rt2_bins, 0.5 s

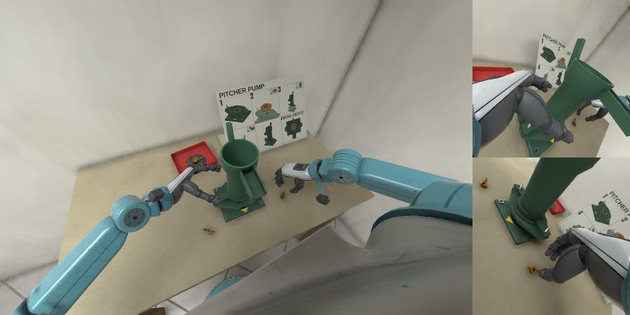R 324 -340 77, 0 0 -100, 93 36 0, 30, tips 15 25 125, 24 69 125, 6 69 125. L 392 -107 176, -40 -85 -34, -92 39 9, 96, tips 15 12 123, 24 -106 124, 6 -107 125. Base. Head -28 50. Camera 132 -36 611, 57 -30 -77, -46 -89 0

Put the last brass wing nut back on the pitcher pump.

0 128 128 128 128 128 128 175 128 128 128 128 128 128 128 128 128 114 144 102 187 90 103 71 128 111 130 128 142 129 128 142 128 128 128 128 128 128
